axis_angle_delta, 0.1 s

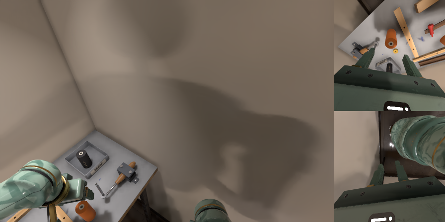R 213 -120 872, 1 0 -100, -94 34 -1, 33. L 323 257 987, 21 3 -98, -11 99 1, 77. Base. Camera 112 -7 1518, 74 -6 -66, -8 -100 0

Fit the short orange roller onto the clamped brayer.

right position: 0.0 0.0 0.0
left position: -0.1 0.0 -2.1; rotation: -0.64 0.68 0.37 0.2
base: 0.0 0.0 0.0
